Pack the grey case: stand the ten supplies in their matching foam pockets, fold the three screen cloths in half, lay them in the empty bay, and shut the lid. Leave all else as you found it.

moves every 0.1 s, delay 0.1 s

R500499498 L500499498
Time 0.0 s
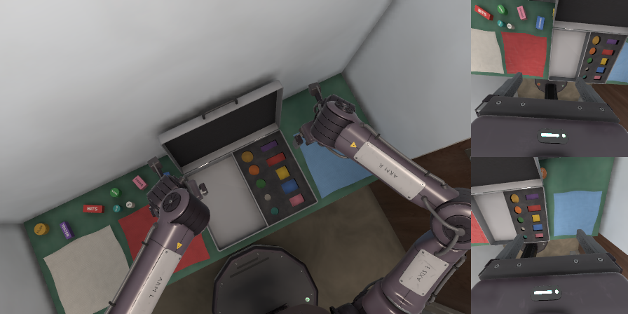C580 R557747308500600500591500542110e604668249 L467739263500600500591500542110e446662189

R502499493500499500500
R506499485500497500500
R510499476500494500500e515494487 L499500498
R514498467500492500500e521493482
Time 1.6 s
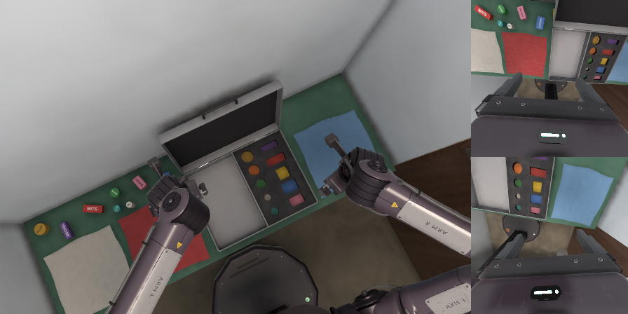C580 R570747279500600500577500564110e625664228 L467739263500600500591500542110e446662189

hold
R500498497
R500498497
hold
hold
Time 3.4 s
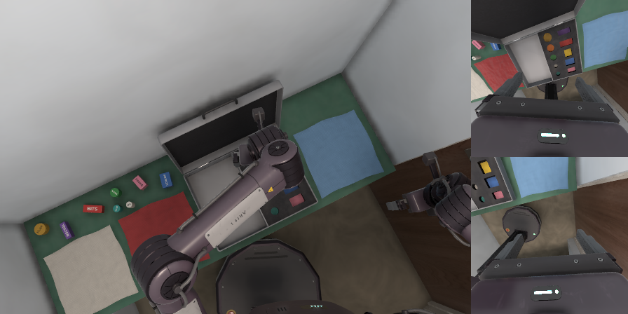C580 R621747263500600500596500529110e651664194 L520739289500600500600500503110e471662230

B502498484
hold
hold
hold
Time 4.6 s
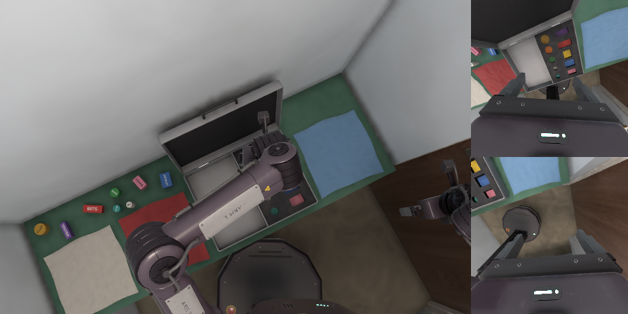C580 R627747259500600500597500523110e654664189 L517746288500600502600500500098e463665234

L466522489503497500500e471508490
L466521489502497500495
L466521489502497500500
L465521489502497501496
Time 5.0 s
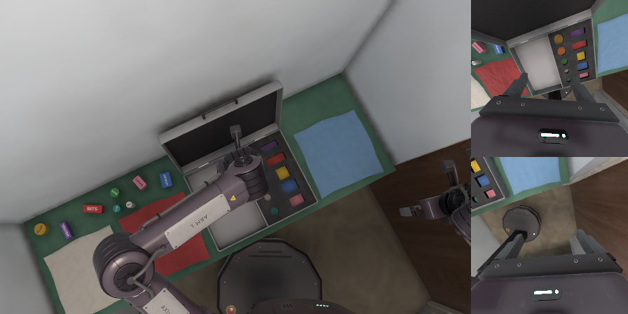C580 R627747259500600500597500523110e654664189 L502756284499600506600500505088e449669230

L465521489503497501500
L466521489503497500495
L466521489502497500500
L466521489502497501495e474524485
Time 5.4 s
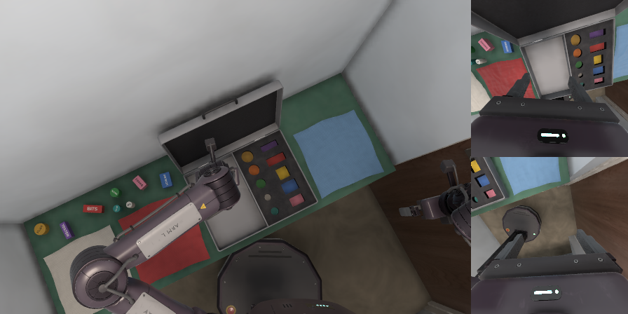C580 R627747259500600500597500523110e654664189 L487766280499599510600500510079e436676223

L466521489503497501500e475526483
L466521489503496500495e477527481
L466522491502496500500e478529481
L467524493502497501496e480533482
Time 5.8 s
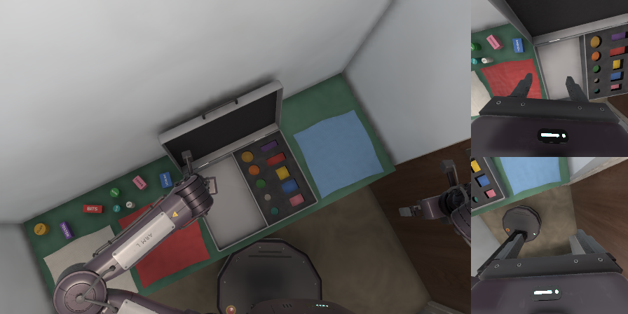C580 R627747259500600500597500523110e654664189 L472775276498599514599500515069e424688215

L469526497503497501500e483535483
L470528500503497501497e486532483
L471529503503497501500e491526487
L473529507503497501497e495519492
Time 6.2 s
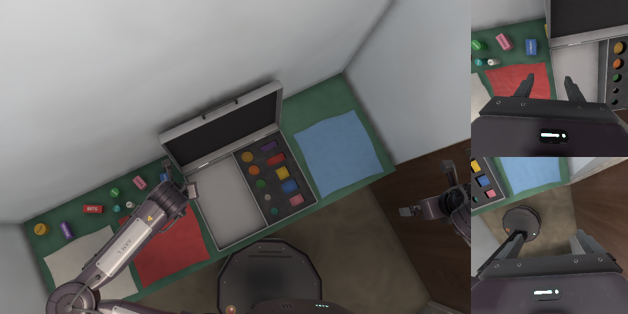C580 R627747259500600500597500523110e654664189 L458787275497598517598500519062e416703206

L476530511504497501500e498515498
L479531512504497501497e499514502
L482528512503497501500e500510504
L484524511503497501500e501508505
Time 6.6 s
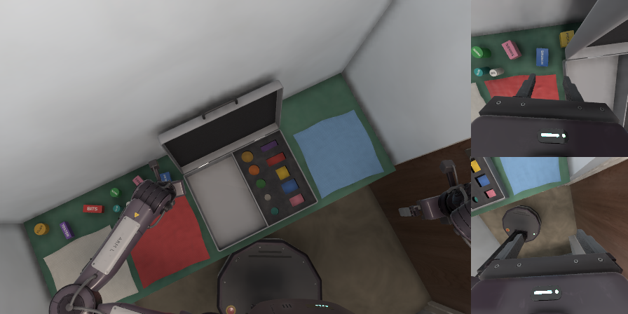C580 R627746259500600500597500523110e653664189 L447801279495597522597500524056e414711204

L488518509
L492513505502499500500
L496506502
hold
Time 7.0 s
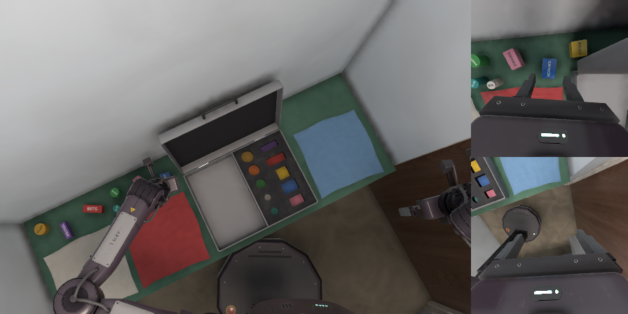C580 R627747259500600500597500523110e653664189 L441810283493597525596500527056e415713205

hold
hold
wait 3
L501498498
hold
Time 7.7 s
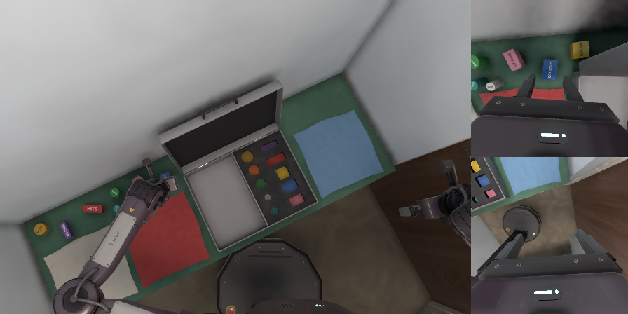C580 R627747259500600500597500523110e653664189 L441811284493597525596500527056e414714205

hold
hold
L500504500
L500509502500500500497
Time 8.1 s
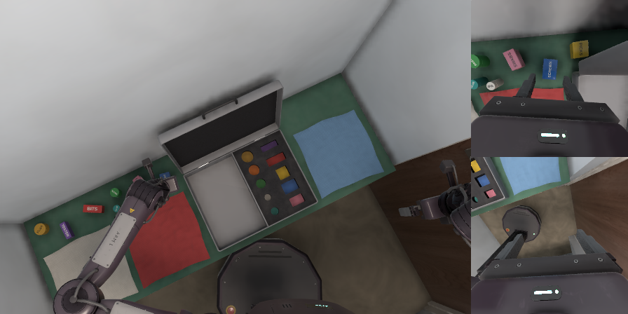C580 R627747259500600500597500523110e653664189 L441810283493597525596500527056e414714205

L500513503
L500516504
L500518504
L499517504
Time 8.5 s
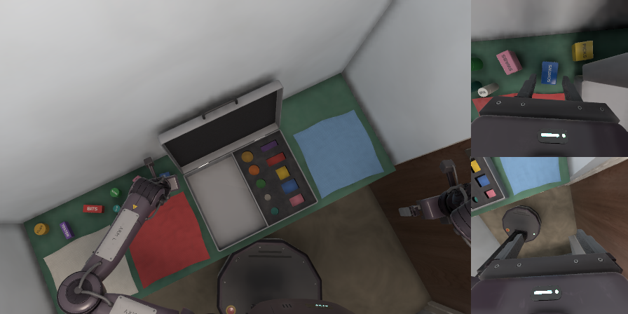C580 R627747259500600500597500523110e653664189 L441817285493597525596500527053e416714209

L499512502
L500507501
L501503500500499500497
hold
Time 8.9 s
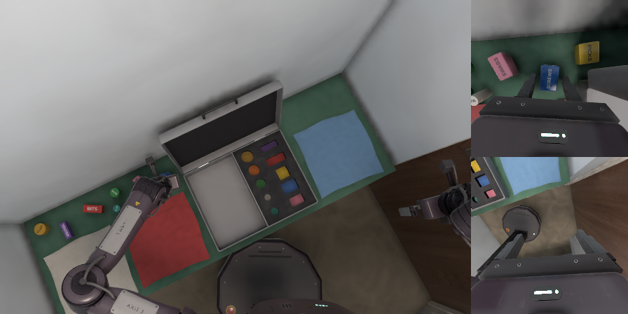C580 R627747259500600500597500523110e654664189 L440822287493597525596500527053e417716212

L500499499
hold
hold
hold
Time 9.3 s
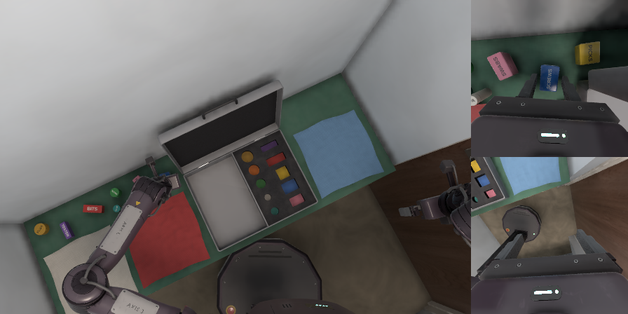C580 R627747259500600500597500523110e654664189 L440823287493597525596500528050e417716212

hold
L501499499500500500497
hold
L500499499500501500497
hold
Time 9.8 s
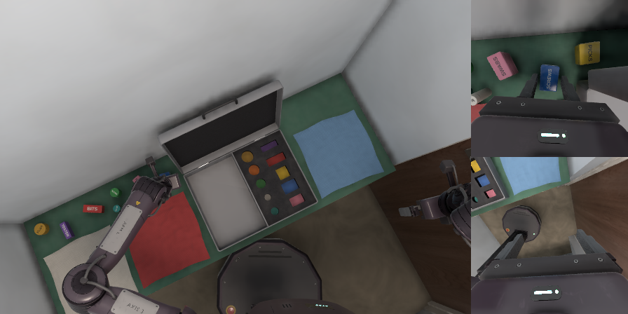C580 R627747259500600500597500523110e653664189 L440823287493597524596500528044e417716212

L500499500500500501497
hold
L501499499501500500497
hold
